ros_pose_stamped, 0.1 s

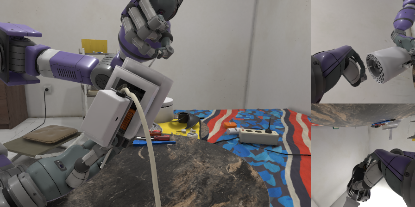R 702 109 241, 55 46 69, -41 88 -26, 75, tips 23 4 124, 21 95 126, 4 94 125, -13 93 122. L 749 152 367, 62 -25 -74, 11 97 -24, 0, tips 17 -38 106, 20 -50 108, 7 -44 67, -10 -41 60. Camera 960 -124 375, -60 77 -23, 79 62 2
right_pose: {position: {x: 0.7019, y: 0.1086, z: 0.2406}, orientation: {x: -0.199, y: 0.336, z: 0.150, w: 0.908}}
right_gripper: {position: 0.0755}
right_thumb: {thumb_x: 0.0231, thumb_y: 0.0040, thumb_z: 0.1244}
right_index: {index_x: 0.0208, index_y: 0.0949, index_z: 0.1255}
right_middle: {middle_x: 0.0044, middle_y: 0.0941, middle_z: 0.1253}
right_ring: {ring_x: -0.0132, ring_y: 0.0929, ring_z: 0.1217}
left_pose: {position: {x: 0.7490, y: 0.1518, z: 0.3674}, orientation: {x: 0.013, y: 0.933, z: -0.132, w: 0.336}}
left_gripper: {position: 0.0000}
left_thumb: {thumb_x: 0.0173, thumb_y: -0.0381, thumb_z: 0.1063}
left_index: {index_x: 0.0199, index_y: -0.0503, index_z: 0.1079}
left_middle: {middle_x: 0.0068, middle_y: -0.0443, middle_z: 0.0671}
left_ring: {ring_x: -0.0101, ring_y: -0.0411, ring_z: 0.0603}

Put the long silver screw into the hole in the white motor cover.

right_pose: {position: {x: 0.7019, y: 0.1088, z: 0.2428}, orientation: {x: -0.198, y: 0.335, z: 0.150, w: 0.909}}
right_gripper: {position: 0.0606}
right_thumb: {thumb_x: 0.0212, thumb_y: 0.0649, thumb_z: 0.1054}
right_index: {index_x: 0.0202, index_y: 0.0568, index_z: 0.1225}
right_middle: {middle_x: 0.0054, middle_y: 0.0750, middle_z: 0.1225}
right_ring: {ring_x: -0.0134, ring_y: 0.0850, ring_z: 0.1218}
left_pose: {position: {x: 0.7470, y: 0.1494, z: 0.3623}, orientation: {x: 0.014, y: 0.934, z: -0.128, w: 0.334}}
left_gripper: {position: 0.0003}
left_thumb: {thumb_x: 0.0174, thumb_y: -0.0402, thumb_z: 0.1054}
left_index: {index_x: 0.0203, index_y: -0.0473, index_z: 0.1060}
left_middle: {middle_x: 0.0068, middle_y: -0.0443, middle_z: 0.0672}
left_ring: {ring_x: -0.0101, ring_y: -0.0411, ring_z: 0.0604}
